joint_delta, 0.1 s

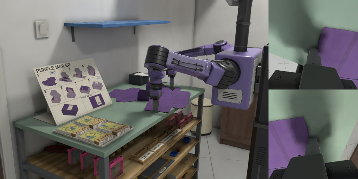R joints 102 54 61 71 -51 -89 25, 582 -415 12, 0 0 -100, 26 -97 0, 0. L joints 113 39 56 115 -59 -78 105, 437 133 12, 0 0 -100, 25 -97 0, 0. Torso joints 658. Base. Camera -224 1462 536, 50 -83 -27, -86 -52 0

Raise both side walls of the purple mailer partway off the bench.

R509502499508505492509500 L507497503498510496501500 B500500500
